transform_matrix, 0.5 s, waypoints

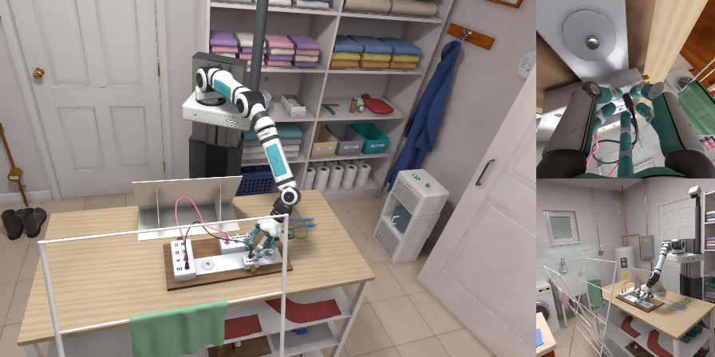R 690 362 79, 45 -39 -80, 63 -49 60, 33, tips 0 -22 145, 23 -8 147, 15 21 147, -15 21 147, -23 -7 147. Base. Camera 1650 431 1096, -82 -5 -57, -14 98 12
matrix: 0.629 0.632 0.453 0.690 0.777 -0.491 -0.394 0.362 -0.027 0.600 -0.800 0.079; gripper: 0.033; thumb: 0.000 -0.022 0.145; index: 0.023 -0.008 0.147; middle: 0.015 0.021 0.147; ring: -0.015 0.021 0.147; little: -0.023 -0.007 0.147
base: 0.000 0.000 0.000

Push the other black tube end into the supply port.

matrix: 0.629 0.632 0.452 0.686 0.777 -0.491 -0.394 0.365 -0.027 0.600 -0.800 0.082; gripper: 0.037; thumb: 0.000 -0.029 0.147; index: 0.024 -0.007 0.147; middle: 0.015 0.020 0.147; ring: -0.015 0.021 0.146; little: -0.024 -0.007 0.147
